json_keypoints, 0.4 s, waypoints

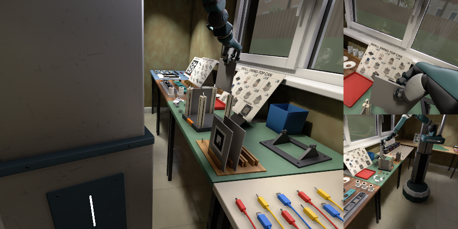R 210 -668 1023, 37 -17 -91, -28 -96 6, 0, tips 15 38 124, 24 51 125, 6 54 125. Base. Camera -463 -2 1095, 82 -45 -36, -47 -88 5
{"arm": {"points": [165.6, -647.5, 1132.0, 213.2, -658.4, 1021.9, 207.5, -677.5, 1023.2], "thumb": [14.6, 38.4, 123.6], "index": [23.8, 51.5, 125.3], "middle": [6.0, 53.8, 125.1]}, "base": [0.0, 0.0, 0.000]}

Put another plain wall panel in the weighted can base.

{"arm": {"points": [165.3, -648.0, 1113.9, 213.4, -659.0, 1004.1, 207.6, -678.1, 1005.3], "thumb": [16.7, 50.6, 119.0], "index": [22.0, 44.6, 122.6], "middle": [5.5, 48.8, 122.8]}, "base": [0.2, 0.0, 0.000]}
